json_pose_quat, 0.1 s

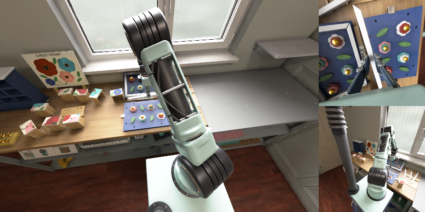R 563 129 110, 0 0 -100, -100 -8 0, 17. Base. Head -8 54. Camera -8 126 740, 58 -8 -81, -14 -99 0
{"arm": {"position": [0.563, 0.129, 0.110], "rotation": [0.000, 0.735, -0.678, 0.001], "gripper": 0.017}, "base": [0.000, 0.000, 0.000], "head": [-0.136, 0.943]}

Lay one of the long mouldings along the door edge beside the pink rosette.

{"arm": {"position": [0.559, 0.147, 0.075], "rotation": [0.001, 0.710, -0.704, 0.002], "gripper": 0.010}}
